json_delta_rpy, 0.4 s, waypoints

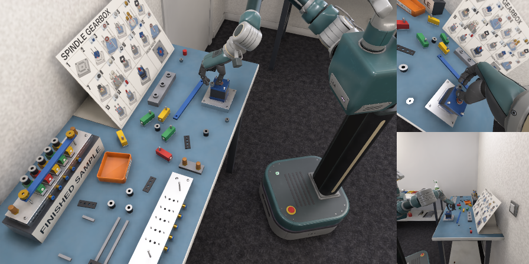R 515 -138 110, -2 0 -100, 94 -34 -2, 20, tips 15 29 125, 23 65 125, 6 64 126, -10 40 66, -21 39 60. Base. Camera 713 699 915, -11 -60 -79, -99 17 0

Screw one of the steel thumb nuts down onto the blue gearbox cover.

{"arm": {"position": {"x": 0.6, "y": 0.5, "z": -5.2}, "rotation": {"roll": 1.0, "pitch": -1.1, "yaw": 44.2}, "grip": 0.08, "thumb": {"thumb_x": 0.0, "thumb_y": 6.1, "thumb_z": -0.1}, "index": {"index_x": 0.0, "index_y": -6.9, "index_z": 0.0}, "middle": {"middle_x": 0.0, "middle_y": -5.6, "middle_z": -0.2}, "ring": {"ring_x": -1.0, "ring_y": 0.0, "ring_z": 0.0}, "little": {"little_x": 0.3, "little_y": 0.1, "little_z": -0.7}}}
